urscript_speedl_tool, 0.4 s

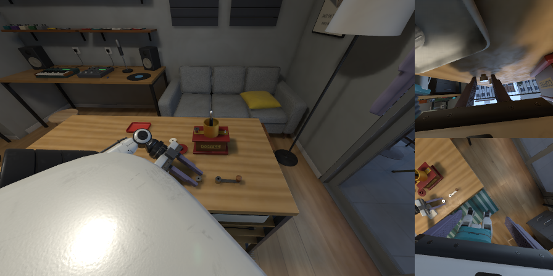R 247 74 92, 0 100 0, 68 0 -73, 128. L -42 489 304, 78 56 -30, 36 0 93, 42. Base. Head 47 42. Camera 508, 0 67 74, 100 0 0

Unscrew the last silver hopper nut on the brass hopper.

speedl(in_tool([0.000, 0.000, 0.000, 0.00, 0.00, 0.00]), a=5) # right
rq_move(0) # right
speedl(in_tool([-0.051, 0.000, -0.034, 0.00, 0.00, 0.00]), a=5) # left
rq_move(171) # left
set_base([0.000, 0.000, 0.000])
set_head([0.00, 0.00])
